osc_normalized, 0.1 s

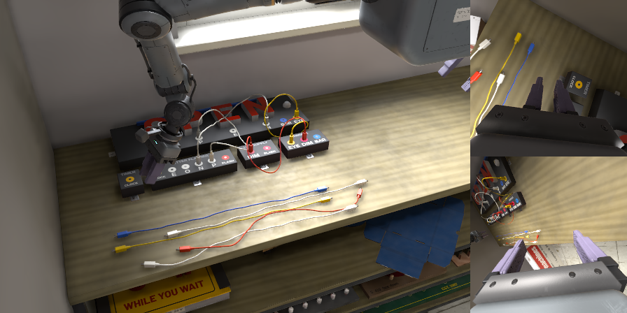R 210 -319 240, 13 51 -85, -18 -83 -53, 94. L 280 584 85, -3 50 -87, 97 21 9, 25. Base. Camera -694 686 897, 74 -27 -62, -34 -94 0

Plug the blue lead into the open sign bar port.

[0.000, 0.000, 0.000, 0.000, 0.000, 0.000, -1.00, -0.073, 0.069, -0.059, 0.099, 0.028, -0.067, 0.47, 0.000, 0.000, 0.000]
